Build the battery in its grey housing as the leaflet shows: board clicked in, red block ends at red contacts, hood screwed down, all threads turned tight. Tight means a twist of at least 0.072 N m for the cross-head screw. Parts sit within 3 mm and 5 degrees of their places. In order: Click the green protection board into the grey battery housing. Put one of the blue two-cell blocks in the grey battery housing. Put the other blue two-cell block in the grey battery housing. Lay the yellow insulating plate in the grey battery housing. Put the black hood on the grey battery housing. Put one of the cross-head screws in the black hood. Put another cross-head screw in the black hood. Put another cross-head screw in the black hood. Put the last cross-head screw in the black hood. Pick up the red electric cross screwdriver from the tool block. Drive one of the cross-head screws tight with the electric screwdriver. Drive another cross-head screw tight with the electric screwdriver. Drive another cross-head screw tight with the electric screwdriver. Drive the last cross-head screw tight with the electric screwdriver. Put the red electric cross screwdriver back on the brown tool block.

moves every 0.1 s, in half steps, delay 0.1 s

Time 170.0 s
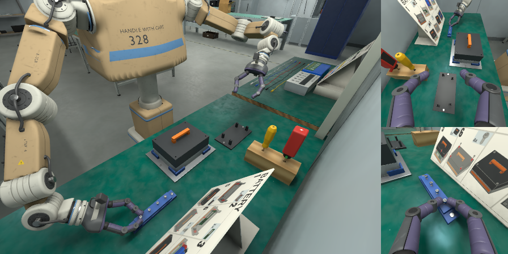C540 R460637307585550515517500401006t500489647i500512647e395560343 L556584411455564438419500558062t500540646i500461646e566542504

hold
Ri500497498
hold
hold
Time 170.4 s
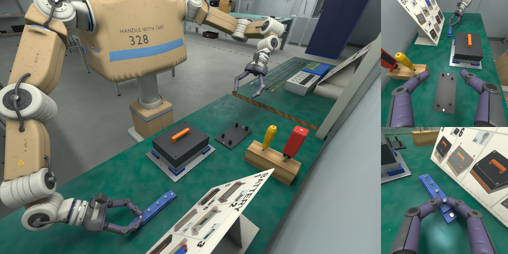C540 R460637307585550515517500401006t500489646i500511647e395560343 L556584411455564438419500558062t500540646i500461646e566542504

R498492504
R498488504
R498482504
R498478504
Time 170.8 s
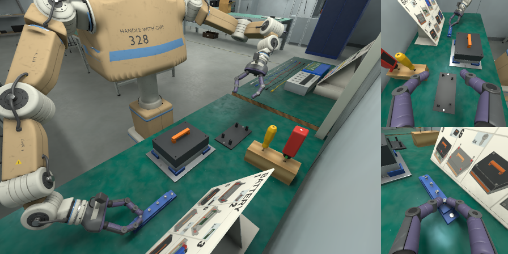C540 R460635307585550515517500401006t500489646i500511646e394559342 L556584411455564438419500558062t500540646i500461646e566542504

R498480504
R499478502
R500470504
R501456507
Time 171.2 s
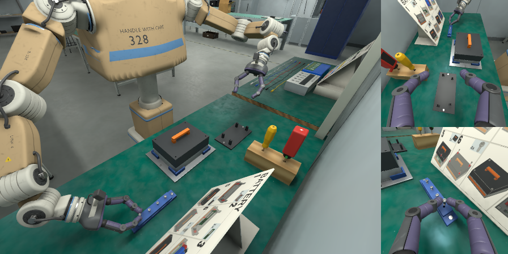C540 R460632307585550515517500401006t500489646i500511646e389557342 L556584411455564438419500558062t500540646i500461646e566542504

R509438519
R517424531
R532426551
R546440569
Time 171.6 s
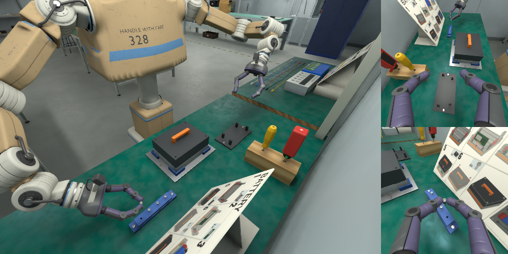C540 R462618311585551514517500401006t500489646i500511646e376554343 L556584411455564438419500558062t500540646i500461646e566542504

R555460579
R558476587e495514511
R559484589
R558488587
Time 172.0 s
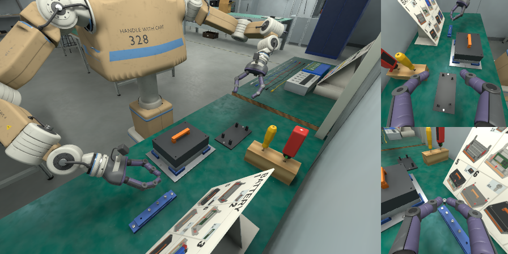C540 R475611328585551514517500401006t500489646i500511646e370555346 L556584411455564438419500558062t500540646i500461646e566542504

R559490589
R558490587
R558492587
R558490587
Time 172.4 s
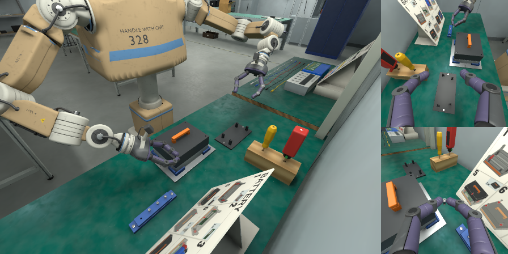C540 R488610347585550515517500401006t500489646i500511646e374562349 L556584411455564438419500558062t500540646i500461646e566542504

R558490587
R558490587e553534519
R558492587
R557496584
